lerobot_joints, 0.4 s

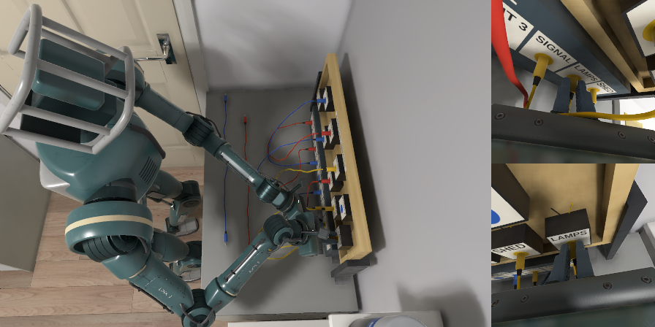R joints 27 33 -26 107 12 -73 -140, 586 -267 174, 78 -9 -62, -13 -99 -2, 11. L joints 40 -13 -58 54 -5 -34 -99, 586 -188 63, 72 -47 -51, -11 -80 59, 11. Torso joints 425. Base. Camera 326 -462 1173, 5 43 -90, 98 -17 -3
{"right_j1.pos": 27.3, "right_j2.pos": 33.3, "right_j3.pos": -25.9, "right_j4.pos": 106.8, "right_j5.pos": 12.2, "right_j6.pos": -73.2, "right_j7.pos": -140.3, "right_grip.pos": 10, "left_j1.pos": 40.3, "left_j2.pos": -13.0, "left_j3.pos": -58.1, "left_j4.pos": 53.6, "left_j5.pos": -4.6, "left_j6.pos": -33.8, "left_j7.pos": -98.9, "left_grip.pos": 10, "t1.pos": 425.2, "forward.pos": 0.0, "left.pos": 0.0, "turn_left.pos": 0.0}

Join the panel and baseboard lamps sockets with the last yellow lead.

{"right_j1.pos": 27.3, "right_j2.pos": 33.3, "right_j3.pos": -25.9, "right_j4.pos": 106.2, "right_j5.pos": 11.3, "right_j6.pos": -71.3, "right_j7.pos": -140.3, "right_grip.pos": 1, "left_j1.pos": 40.7, "left_j2.pos": -13.6, "left_j3.pos": -57.5, "left_j4.pos": 52.0, "left_j5.pos": -6.5, "left_j6.pos": -32.6, "left_j7.pos": -97.9, "left_grip.pos": 0, "t1.pos": 425.6, "forward.pos": 0.4, "left.pos": -0.1, "turn_left.pos": 0.0}
